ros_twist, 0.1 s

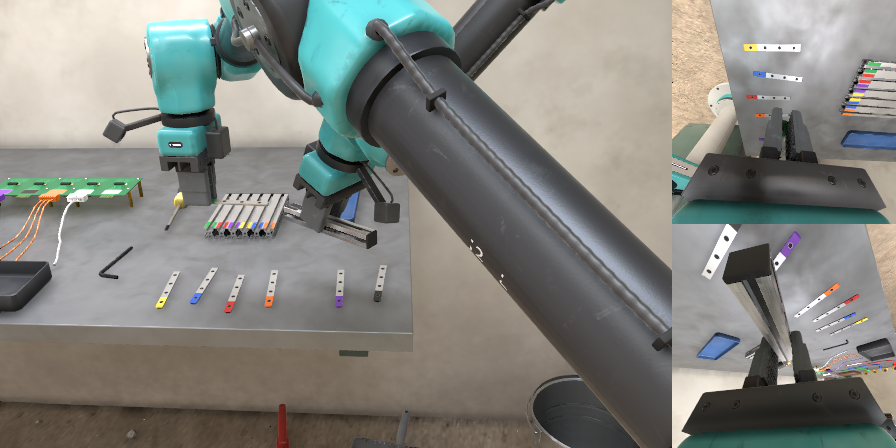R 689 44 112, 41 9 -91, -22 98 0, 20. L 801 168 141, 0 0 -100, 68 -74 0, 9. Camera 38 475 463, 74 -52 -42, -59 -81 -4

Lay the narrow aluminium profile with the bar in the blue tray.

right_twist: {linear: {x: -0.083, y: -0.037, z: 0.015}, angular: {x: -0.01, y: -0.02, z: 1.04}}
right_gripper: {position: 0.000}
left_twist: {linear: {x: -0.042, y: -0.093, z: -0.013}, angular: {x: 0.00, y: 0.00, z: 0.00}}
left_gripper: {position: 0.000}
